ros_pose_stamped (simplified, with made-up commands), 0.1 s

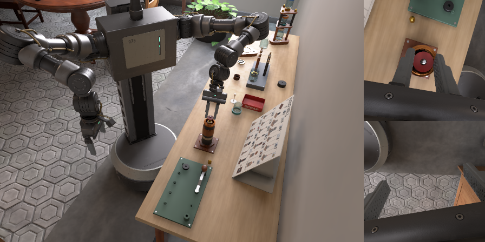R 458 -357 962, 0 0 -100, 83 -56 0, 110. L 514 161 925, 36 -35 -87, -70 -71 0, 29. Base. Camera 1209 -407 1764, -61 36 -70, 48 88 3
right_pose: {position: {x: 0.4579, y: -0.3575, z: 0.9617}, orientation: {x: 0.883, y: 0.469, z: 0.001, w: 0.001}}
right_gripper: {position: 0.1100}
left_pose: {position: {x: 0.5143, y: 0.1606, z: 0.9251}, orientation: {x: 0.894, y: -0.366, z: 0.239, w: 0.097}}
left_gripper: {position: 0.0291}
base: {forward: 0.0000, left: 0.0000, turn_left: 0.000}

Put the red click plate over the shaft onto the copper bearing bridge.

right_pose: {position: {x: 0.4578, y: -0.3575, z: 0.9615}, orientation: {x: 0.883, y: 0.469, z: 0.001, w: 0.001}}
left_pose: {position: {x: 0.5145, y: 0.1604, z: 0.9125}, orientation: {x: 0.894, y: -0.366, z: 0.239, w: 0.097}}
left_gripper: {position: 0.0252}
